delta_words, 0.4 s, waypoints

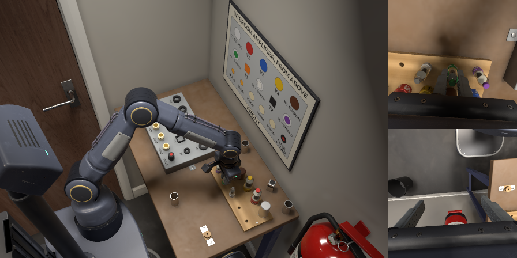R 87 1002 214, 0 100 1, -41 0 91, 110. L 115 1175 658, 0 100 0, -41 0 91, 17. Camera 1224, 0 80 60, 100 0 0

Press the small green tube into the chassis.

L left 12 up 92 away 17 close 17
